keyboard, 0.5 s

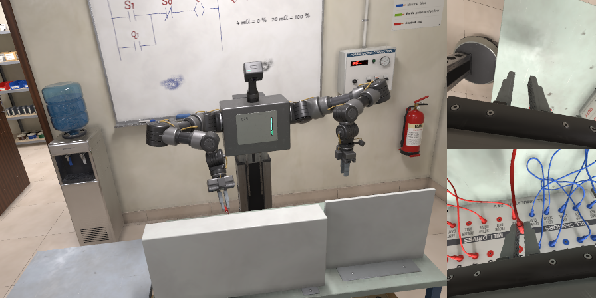R -59 738 1143, 14 78 -61, 98 0 22, 10. L 506 748 1372, 0 100 0, 9 0 -100, 24. Base. Camera 960, -4 39 92, 100 9 0

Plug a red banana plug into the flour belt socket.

R> a55 f96 s94 i1 e7 x10
